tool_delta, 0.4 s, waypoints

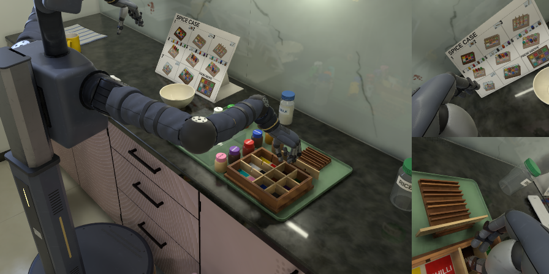R 263 878 1144, 0 100 -6, 99 -1 -12, 12, tips 15 33 125, 24 60 126, 6 60 125, -10 41 66, -21 39 60. L -302 626 1673, 0 100 0, -64 0 -77, 96, tips 15 12 123, 21 -106 124, 4 -106 125, -13 -107 122, -28 -104 102. Base. Camera 960, 0 57 82, 100 0 0

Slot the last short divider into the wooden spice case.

R522530501499503451501t500500500i500499500m500500500r500500500l500500500 L500500500 B500500500
